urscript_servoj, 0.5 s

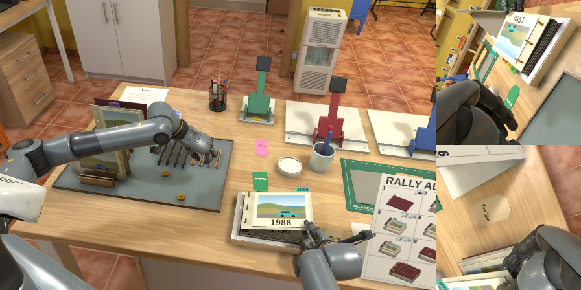R joints 20 86 -33 118 78 -36 166, 617 -289 102, 70 69 -18, 2 -28 -96, 7, tips 17 35 123, 25 59 125, 6 58 124, -14 43 57. L joints 60 52 -51 95 76 -55 -30, 681 98 122, 35 8 -93, -27 96 -2, 12, tips 17 -32 124, 25 -61 125, 6 -61 125, -13 -40 67. Torso joints 555. Base. Camera 12 -329 870, 66 37 -65, 50 -86 3
servoj([0.3534, 1.4958, -0.5681, 2.0516, 1.3681, -0.6318, 2.9024]) # right
rq_move(236) # right
set_thumb([0.017, 0.035, 0.123]) # right
set_index([0.025, 0.059, 0.125]) # right
set_middle([0.006, 0.058, 0.124]) # right
set_ring([-0.014, 0.043, 0.057]) # right
servoj([1.0477, 0.9067, -0.8970, 1.6638, 1.3320, -0.9574, -0.5283]) # left
rq_move(222) # left
set_thumb([0.017, -0.032, 0.124]) # left
set_index([0.025, -0.061, 0.125]) # left
set_middle([0.006, -0.061, 0.125]) # left
set_ring([-0.013, -0.040, 0.067]) # left
set_torso([0.555])
set_base([0.000, 0.000, 0.0000])

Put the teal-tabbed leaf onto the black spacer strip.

servoj([0.3744, 1.5216, -0.5796, 2.0566, 1.4569, -0.7713, 2.9218]) # right
rq_move(219) # right
set_thumb([0.017, 0.032, 0.123]) # right
set_index([0.025, 0.062, 0.124]) # right
set_middle([0.006, 0.062, 0.124]) # right
set_ring([-0.013, 0.041, 0.066]) # right
servoj([0.8896, 1.0076, -0.8241, 1.5982, 1.4318, -0.8547, -0.6964]) # left
set_index([0.024, -0.062, 0.125]) # left
set_ring([-0.013, -0.041, 0.066]) # left
set_base([0.000, 0.000, 0.0002])
